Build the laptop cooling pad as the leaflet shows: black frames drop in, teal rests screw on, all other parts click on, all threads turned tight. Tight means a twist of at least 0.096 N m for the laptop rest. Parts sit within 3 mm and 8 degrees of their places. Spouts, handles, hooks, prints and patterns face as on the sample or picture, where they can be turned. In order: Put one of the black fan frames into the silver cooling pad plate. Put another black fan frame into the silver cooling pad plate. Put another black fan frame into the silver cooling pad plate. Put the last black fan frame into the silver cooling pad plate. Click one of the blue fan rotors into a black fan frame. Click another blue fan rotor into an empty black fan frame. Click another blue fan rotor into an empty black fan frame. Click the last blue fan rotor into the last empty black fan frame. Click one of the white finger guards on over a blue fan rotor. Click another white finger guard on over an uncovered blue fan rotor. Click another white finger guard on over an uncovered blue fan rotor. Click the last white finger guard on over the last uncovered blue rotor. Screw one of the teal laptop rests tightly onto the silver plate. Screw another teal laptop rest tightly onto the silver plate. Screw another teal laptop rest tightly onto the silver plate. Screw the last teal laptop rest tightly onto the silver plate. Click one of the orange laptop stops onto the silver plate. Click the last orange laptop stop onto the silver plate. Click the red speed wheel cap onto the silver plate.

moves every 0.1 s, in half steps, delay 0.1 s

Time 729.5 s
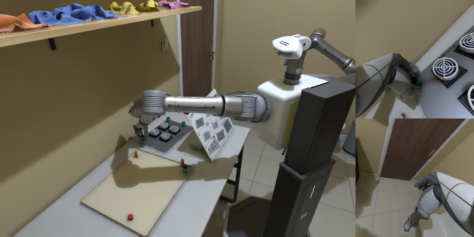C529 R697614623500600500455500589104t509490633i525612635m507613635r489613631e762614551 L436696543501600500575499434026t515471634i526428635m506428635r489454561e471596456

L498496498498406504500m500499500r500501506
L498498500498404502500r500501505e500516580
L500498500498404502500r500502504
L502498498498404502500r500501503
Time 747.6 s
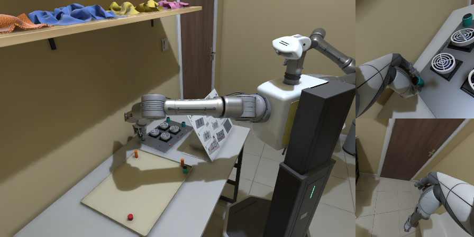C529 R697614623500600500455500589104t509490633i525612635m507613635r489613631e762614551 L434695542500600500556500417020t515469634i525430636m505436634r489453560e471599452

L508498502500478498500t500499500i500498500m500499500
L506498500500456498500t500501500i500496500m500497500
L504498500498438500500t499504500i500495500m500493500r500501503e500480538
L500498500498420500500m501492501r500501506
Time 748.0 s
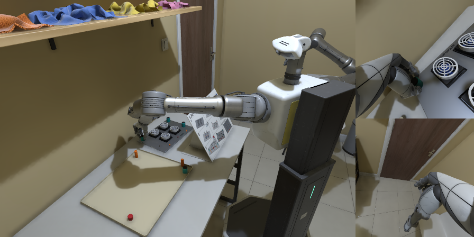C529 R697614623500600500455500589104t509490633i525612635m507613635r489613631e762614551 L435695543501600500573500431025t515471634i525427636m505432634r489453560e471597454

L498496500498410502500t500502500i500499500m502492501
L498496498498410504500m501497501r500501506
L500496498498420502500r500502505
L500498498498436502500
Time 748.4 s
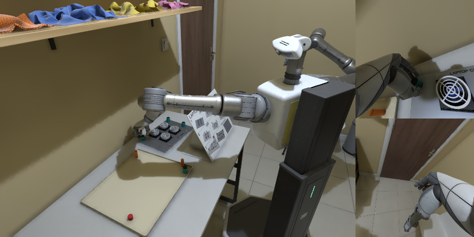C529 R697614623500600500455500589104t509490633i525612635m507613635r489613631e762614551 L435695543501600501599499487033t515473634i525425636m507424635r489455568e471597465

L500498498498458502500m500501500r500501503
hold
hold
L500498496t500499500i500502500m500501500
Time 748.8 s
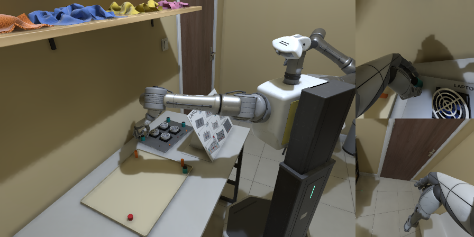C529 R697614623500600500455500589104t509490633i525612635m507613635r489613631e762615551 L435695543500600500599500512032t515473634i525425636m507425635r489456571e471599472

L498498496500498500500t501496500i500506500m500504500
Lt501495500i500506500m500505500
Li500507500m500505500
Lt500499500m500505500
